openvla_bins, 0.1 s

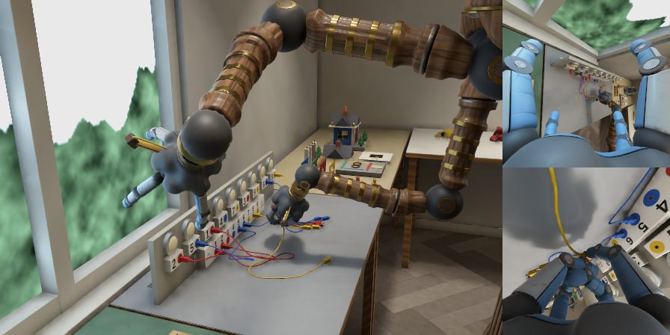R 100 192 1712, -28 58 76, -39 -80 46, 0, tips 0 18 152, 14 0 177, 0 -24 110, -13 0 177. L -161 24 1005, -32 27 91, -49 -87 8, 195, tips 0 110 179, 110 0 179, 0 -110 179, -110 0 179. Base. Camera 747, -3 -96 -29

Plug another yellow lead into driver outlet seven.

126 126 136 127 105 121 0 128 128 128 128 128 128 128 128 128 128 128 128 128 128 128 128 128 128 255 128 128 128 128 128 128 128 128 128 128 128 128 128 128 128
